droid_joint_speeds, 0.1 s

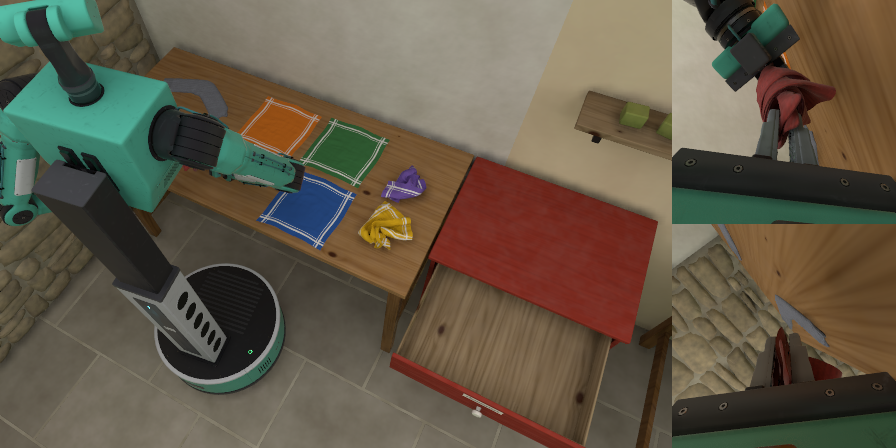R joints 31 18 -93 72 -127 -14 -82, 439 118 886, 35 88 -32, -48 -13 -87, 13. L joints -31 22 -22 104 117 -2 131, 362 140 933, 80 -47 -36, -5 56 -83, 12. Torso joints 939. Base. Camera -537 -849 2385, 48 20 -85, 34 -94 -4

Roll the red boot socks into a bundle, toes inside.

[0.00, 0.00, 0.00, 0.00, 0.00, 0.00, 0.00, 0.91, -0.08, 0.01, 0.06, 0.06, 0.00, -0.03, -0.01, 0.90, 0.000, 0.000, 0.000, 0.00]
